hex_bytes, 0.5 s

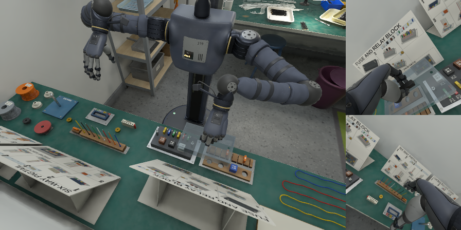R -287 470 614, 0 100 0, -37 0 -93, 96, tips 15 -12 123, 21 106 124, 4 106 125, -13 107 122, -28 104 102. L 126 618 365, 0 100 0, 37 0 93, 8, tips 16 -35 124, 24 -59 125, 7 -59 125, -10 -43 56, -22 -42 51. Base. Camera 796, -1 79 62, 100 2 0

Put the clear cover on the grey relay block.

800800800800800800000800800800800800800800800800800800800800800800D61897821800800800FFF800800800800800800800800800800800800800800800800800800
